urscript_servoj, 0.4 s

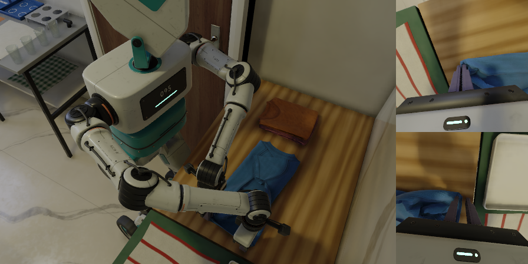R joints 99 15 -116 62 -70 74 38, 578 -119 20, 0 0 -100, 9 -100 0, 22. L joints 105 -15 -118 70 117 -67 79, 425 -121 19, 0 0 -100, -7 100 0, 4. Torso joints 291. Base. Camera 706 -500 1013, -42 49 -77, 77 64 -1
servoj([1.7342, 0.2532, -2.0315, 1.0831, -1.2214, 1.2847, 0.6556]) # right
rq_move(211) # right
servoj([1.8395, -0.2549, -2.0511, 1.2224, 2.0344, -1.1716, 1.3861]) # left
rq_move(248) # left
set_torso([0.291])
set_base([0.000, 0.000, 0.0000])

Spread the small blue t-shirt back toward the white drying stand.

servoj([1.7528, 0.2759, -2.0263, 1.0939, -1.2168, 1.3020, 0.6431]) # right
servoj([1.8372, -0.2556, -2.0521, 1.2220, 2.0338, -1.1686, 1.3863]) # left
rq_move(246) # left
set_base([0.000, 0.000, 0.0003])
